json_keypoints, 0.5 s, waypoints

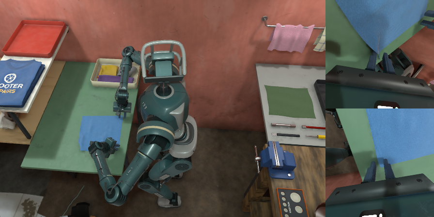R 317 -123 821, 14 3 -99, 98 11 14, 23. L 307 109 825, -32 -52 -79, -42 -67 61, 18. Base. Camera -63 914 2274, 7 -61 -79, -100 -9 -1
{"right": {"points": [300.3, -126.4, 940.3, 295.7, -125.5, 818.5, 337.5, -120.9, 824.4]}, "left": {"points": [345.5, 171.6, 919.8, 298.7, 96.6, 836.4, 314.5, 122.1, 813.3]}, "base": [0.0, 0.0, 0.000]}

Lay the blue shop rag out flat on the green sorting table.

{"right": {"points": [321.8, -121.8, 935.5, 290.0, -125.8, 817.7, 335.1, -120.8, 814.1]}, "left": {"points": [328.4, 181.4, 920.0, 281.6, 106.5, 836.6, 297.4, 132.0, 813.4]}, "base": [-0.1, 0.0, 0.000]}
